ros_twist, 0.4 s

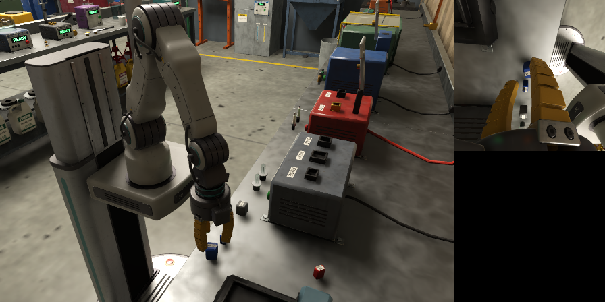R 354 -161 63, 0 0 -100, -94 -35 0, 45. Camera 616 -642 643, -36 77 -52, 91 42 0

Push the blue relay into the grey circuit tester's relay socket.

twist: {linear: {x: -0.002, y: 0.001, z: -0.055}, angular: {x: 0.00, y: 0.00, z: -0.05}}
gripper: {position: 0.044}
